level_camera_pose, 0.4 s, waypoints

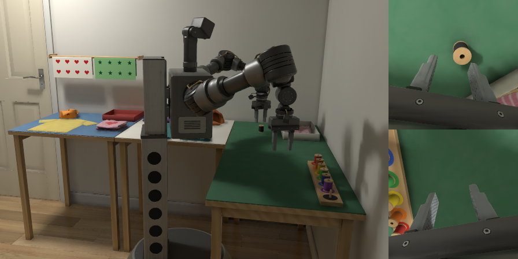R 351 425 1382, 0 100 0, -100 0 -9, 51. L 407 496 2165, 0 100 0, 89 0 46, 50. Base. Camera 1332, 0 25 97, 100 -1 0
R588606596500600500400500491051 L602624791500600500589500546050 B500500500

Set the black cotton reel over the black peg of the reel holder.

L604631794500600499589501545050
